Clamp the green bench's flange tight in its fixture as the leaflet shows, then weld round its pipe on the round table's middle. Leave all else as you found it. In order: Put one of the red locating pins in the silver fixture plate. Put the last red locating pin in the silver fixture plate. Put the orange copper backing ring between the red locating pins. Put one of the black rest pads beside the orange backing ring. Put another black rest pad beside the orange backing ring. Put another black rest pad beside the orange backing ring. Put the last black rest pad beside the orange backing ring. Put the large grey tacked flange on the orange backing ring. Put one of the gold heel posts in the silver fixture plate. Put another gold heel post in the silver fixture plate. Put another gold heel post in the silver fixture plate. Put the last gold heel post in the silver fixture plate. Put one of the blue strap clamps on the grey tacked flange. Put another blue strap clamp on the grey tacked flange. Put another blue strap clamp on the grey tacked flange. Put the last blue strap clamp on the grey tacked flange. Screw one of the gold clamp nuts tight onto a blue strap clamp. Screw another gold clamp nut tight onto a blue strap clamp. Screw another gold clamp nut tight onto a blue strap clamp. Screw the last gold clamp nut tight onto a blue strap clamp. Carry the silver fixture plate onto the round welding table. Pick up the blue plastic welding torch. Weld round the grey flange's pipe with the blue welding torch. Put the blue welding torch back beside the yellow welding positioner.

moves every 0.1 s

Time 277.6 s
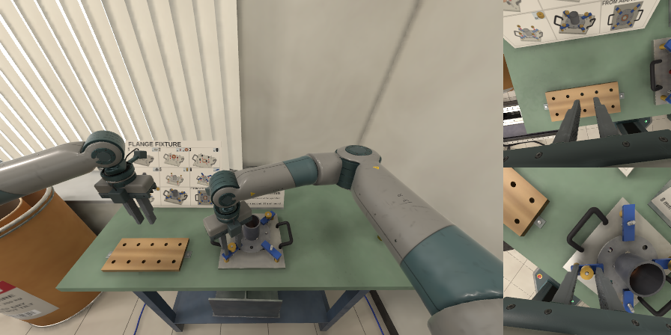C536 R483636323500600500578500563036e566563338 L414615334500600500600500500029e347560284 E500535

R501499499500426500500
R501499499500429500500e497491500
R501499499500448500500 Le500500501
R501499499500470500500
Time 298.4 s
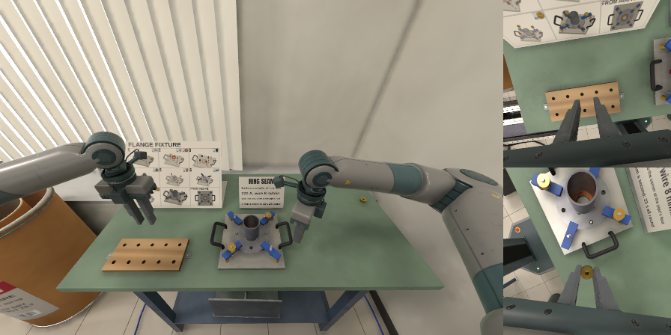C536 R534624327501600500548500588025e620568319 L414616334500600500600500500029e346560284 E500535

R434504488500481501500
R444510490500484501500
R461516492500489501500
R478519495
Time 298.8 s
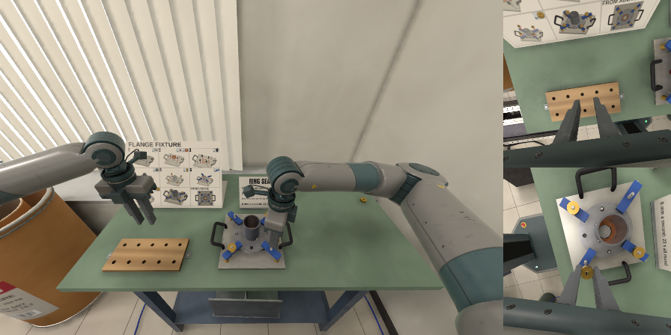C536 R517627324500600500533500594025e601571329 L414616334500600500600500500029e347560284 E500535

R491515497
hold
hold
hold
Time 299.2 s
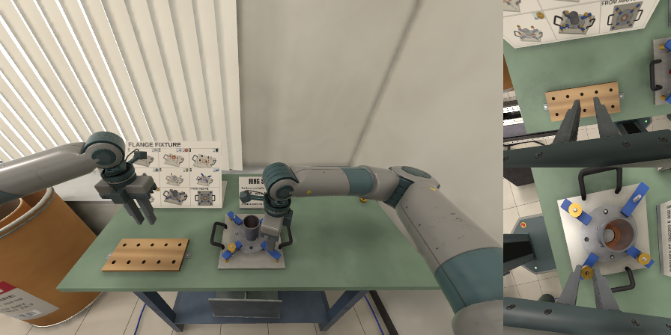C536 R515630324500600500532500595025e599574329 L414616334500600500600500500029e346560284 E500535

hold
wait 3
R502499499
R503499499
hold
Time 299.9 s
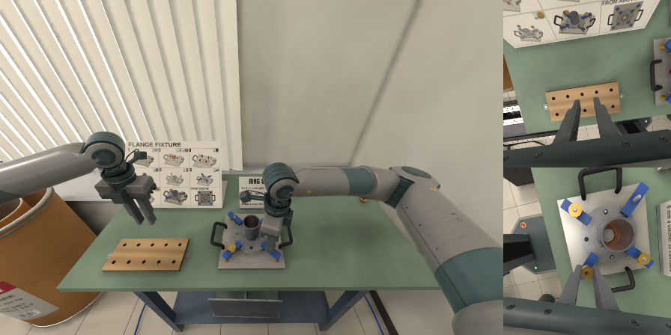C536 R515630324500600500532500595025e599574329 L414616334500600500600500500029e347560284 E500535

hold
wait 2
R500500499500499500500
R500502499
R500504499
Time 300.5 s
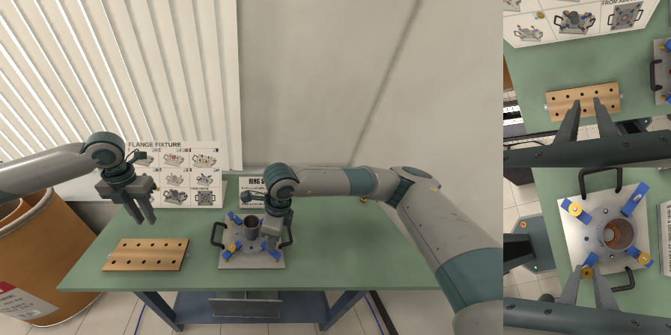C536 R515631324500600500532500595025e599574329 L414616334500600500600500500029e347560284 E500535

R501505499
R501506499
R501506499
R501506499
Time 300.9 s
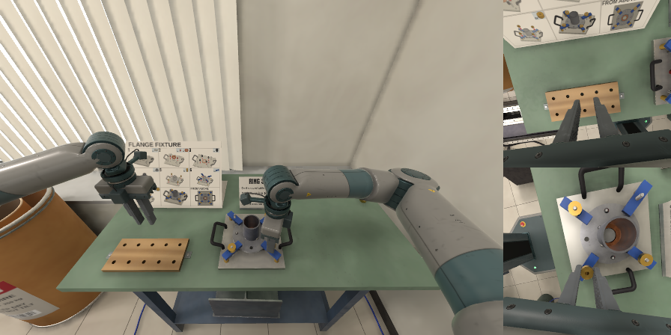C536 R515633324500600500531500595025e599575329 L414616334500600500600500500029e347560284 E500535

R501506499
R501506499
R501506499
R501504499
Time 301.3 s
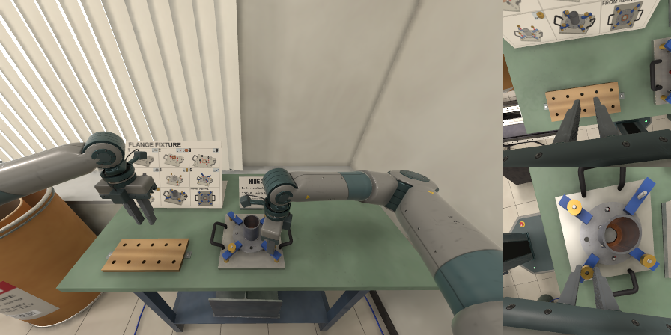C536 R515635324500600500531500595025e600577329 L414616334500600500600500500029e347560284 E500535

hold
hold
hold
R501499499
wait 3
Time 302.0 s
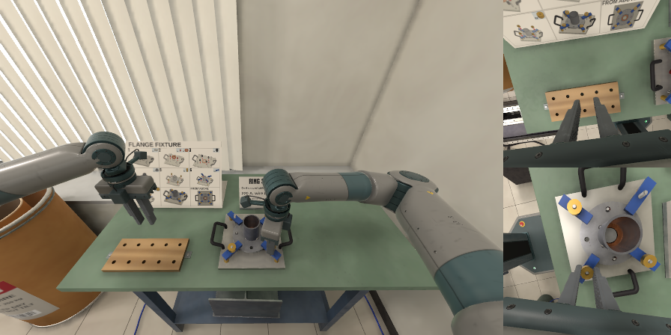C536 R515635324500600500531500595025e600577329 L414616334500600500600500500029e347560284 E500535

R501500499500522500500
R501501499500544500500
R501501499500563500500
R501502499500570500500
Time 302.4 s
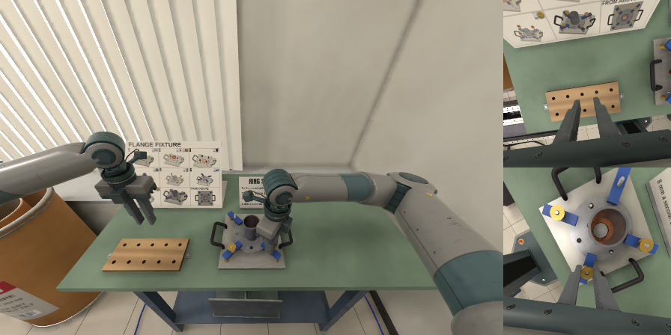C536 R515635324500600500562500578025e599578328 L414616334500600500600500500029e347560284 E500535

R501502499500572500500
R501502499500573500500
R501502499500573500500e500503499
R501502499500573500500e499495501
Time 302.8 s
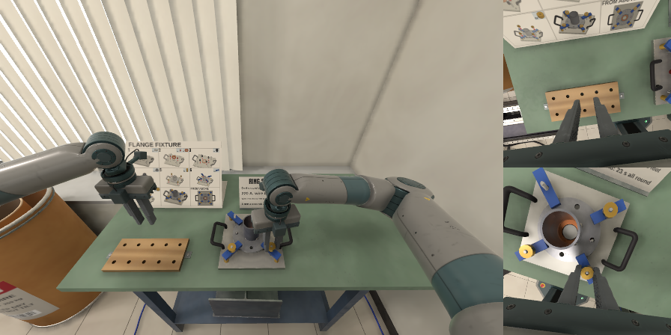C536 R515635324500600500599500510025e599581328 L414616335500600500600500500029e347560284 E500535

R501502499500573500500
R501502499500573500500
R501502499500573500500
R500502499500573500500e497507499
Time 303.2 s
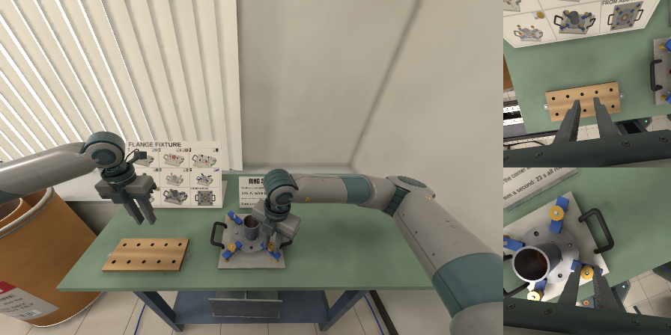C536 R516635324500600500577500436025e599581328 L414616335500600500600500500029e347560284 E500535

R500502499500573500500e499496501
R500502499500573500500
R500502499500573500500
R500502499500573500500
